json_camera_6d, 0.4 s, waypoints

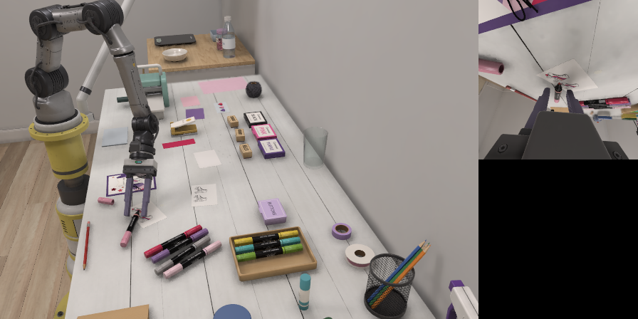R -267 135 1122, -5 96 -26, 100 2 -9, 33. Camera 702, -3 -86 -51
{"arm": {"position": [-0.267, 0.135, 1.122], "rotation": [0.082, 0.266, 0.961, 0.996, 0.022, -0.091], "gripper": 0.033}}

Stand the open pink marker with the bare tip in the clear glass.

{"arm": {"position": [-0.267, 0.143, 1.123], "rotation": [0.082, 0.265, 0.961, 0.996, 0.021, -0.091], "gripper": 0.033}}
